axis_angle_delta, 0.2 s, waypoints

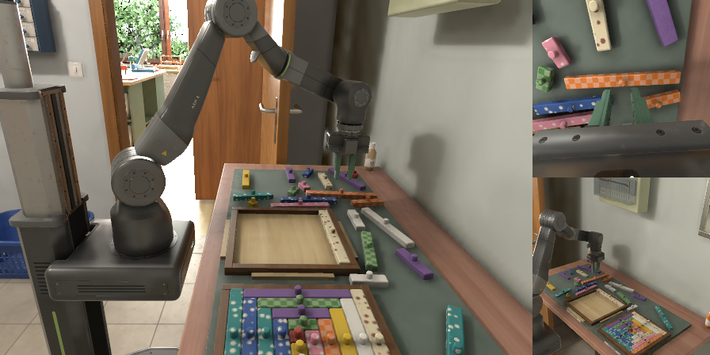R 597 132 88, 0 0 -100, 100 -3 0, 26. Base. Camera 326 -776 427, 5 93 -36, 100 -4 4

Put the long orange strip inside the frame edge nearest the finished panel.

position: 0.1 0.2 -0.3; rotation: 0.03 0.06 -1.00 2.0
base: 0.0 0.0 0.0
